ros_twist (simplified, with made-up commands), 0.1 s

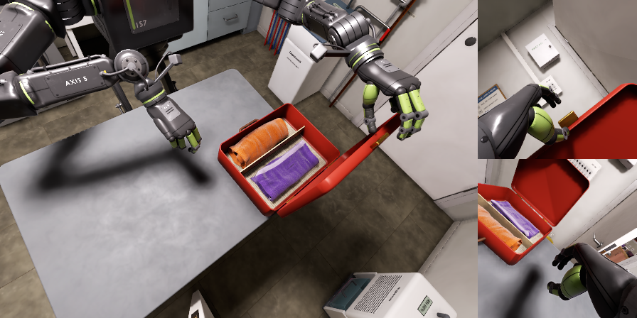R 470 -130 169, 17 4 -99, 96 21 17, 32, tips 15 23 125, 24 70 126, 6 71 125, -10 40 66, -22 39 59. L 775 153 396, 71 -17 -68, -66 16 -73, 51, tips 15 -14 124, 23 -80 125, 6 -79 125, -10 -41 66, -22 -39 59. Base. Camera 761 -294 737, -26 39 -88, 61 78 16

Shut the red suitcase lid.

right_twist: {linear: {x: 0.000, y: 0.000, z: 0.000}, angular: {x: 0.00, y: 0.00, z: 0.00}}
right_gripper: {position: 0.033}
right_thumb: {thumb_x: 0.000, thumb_y: 0.000, thumb_z: 0.000}
right_index: {index_x: 0.000, index_y: 0.000, index_z: 0.000}
right_middle: {middle_x: 0.000, middle_y: 0.000, middle_z: 0.000}
right_ring: {ring_x: 0.000, ring_y: 0.000, ring_z: 0.000}
right_little: {little_x: 0.000, little_y: 0.000, little_z: 0.000}
left_twist: {linear: {x: 0.086, y: 0.001, z: -0.047}, angular: {x: 0.01, y: 0.03, z: -0.01}}
left_gripper: {position: 0.051}
left_thumb: {thumb_x: 0.000, thumb_y: 0.000, thumb_z: 0.000}
left_index: {index_x: 0.000, index_y: 0.000, index_z: 0.000}
left_middle: {middle_x: 0.000, middle_y: 0.000, middle_z: 0.000}
left_ring: {ring_x: 0.000, ring_y: 0.000, ring_z: 0.000}
left_little: {little_x: 0.000, little_y: 0.000, little_z: 0.000}
cmd_vel: {linear: {x: 0.000, y: 0.000}, angular: {z: 0.00}}
